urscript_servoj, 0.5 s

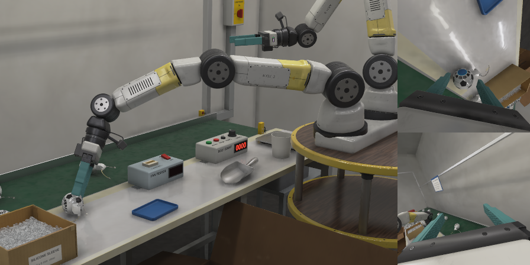R joints -19 8 -10 143 137 58 16, 554 69 430, 69 72 -7, 72 -70 -4, 110. L joints 46 69 -2 40 142 -50 15, 554 814 59, -9 51 -86, -64 63 44, 75. Camera -729 1814 695, 62 -74 -27, -77 -64 1
servoj([-0.3383, 0.1382, -0.1708, 2.4986, 2.3921, 1.0043, 0.2875]) # right
rq_move(0) # right
servoj([0.8063, 1.2129, -0.0382, 0.6912, 2.4776, -0.8707, 0.2581]) # left
rq_move(82) # left

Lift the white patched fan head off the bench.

servoj([0.8456, 1.2993, 0.0413, 0.5615, 2.4166, -0.9073, 0.2330]) # left
